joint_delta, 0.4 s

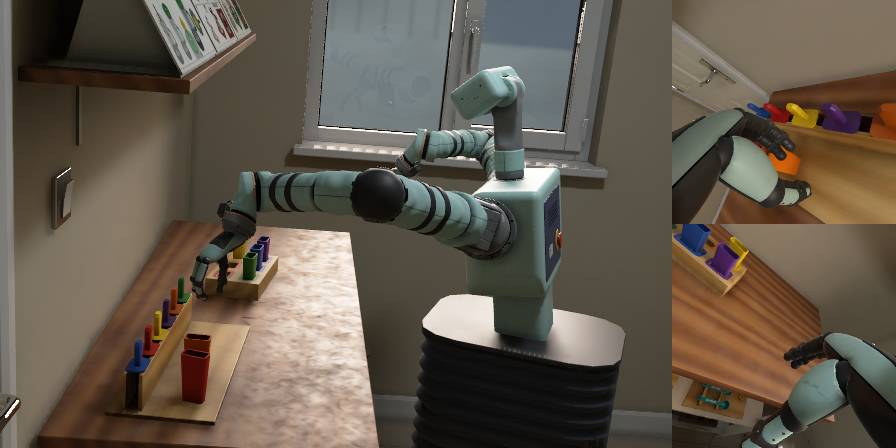R joints 71 89 -42 144 102 -100 106, 407 -229 165, 0 0 -100, 100 0 0, 81, tips 13 -10 103, 18 89 104, 3 90 105. L joints 109 95 -104 102 103 -104 139, 492 502 142, 1 -1 -100, -23 -97 1, 33, tips 12 -16 105, 20 -62 105, 6 -62 106. Torso joints 210. Base. Camera -235 1847 691, 33 -91 -26, -93 -36 8

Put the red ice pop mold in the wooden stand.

R500499500500500499500500t500500500 L465557500407501501464499t500500500i500501500m500501500 B500500500
